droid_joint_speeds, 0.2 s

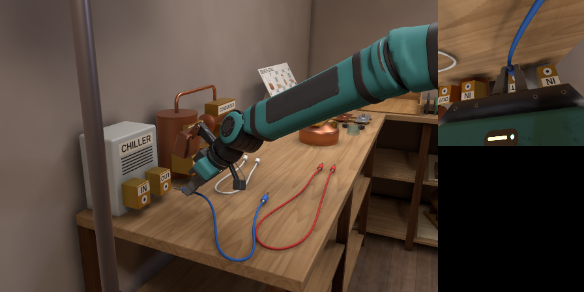R joints 42 -2 120 27 26 -39, 585 -418 53, 59 -27 -76, 41 91 0, 14. Camera 442 475 443, 7 -95 -29, -100 -8 -1

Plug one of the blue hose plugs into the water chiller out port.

[-0.02, 0.11, -0.12, 0.00, 0.07, -0.04, 1.00]
